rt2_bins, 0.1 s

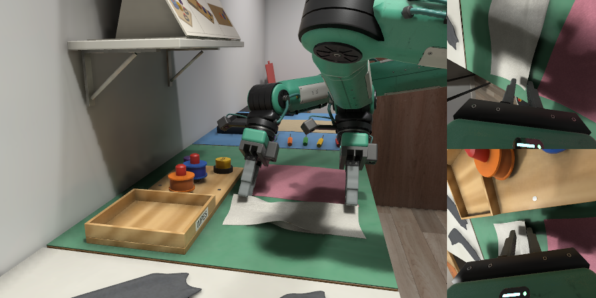R 641 -19 24, 15 50 -85, -1 -86 -50, 24. L 433 -17 23, 1 50 -87, -1 -87 -50, 24. Base. Camera 490 748 313, 24 -94 -24, -97 -24 -2

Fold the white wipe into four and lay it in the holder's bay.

0 126 121 136 127 132 118 199 130 130 135 125 130 117 199 128 128 128
